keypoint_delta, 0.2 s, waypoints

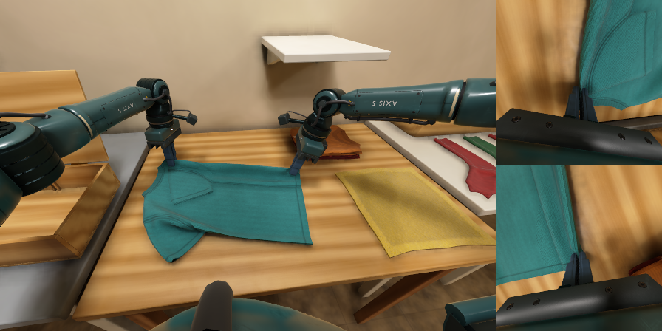R 135 373 423, -26 97 -2, 12 5 99, 3. L -239 375 465, 1 99 -13, -12 -13 -98, 4. Base. Head -8 40. Camera 1187, 0 64 76, 100 0 0

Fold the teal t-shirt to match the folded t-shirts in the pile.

R499506509500500503499500494 L499506507501501504500499495 B499500500 E500501
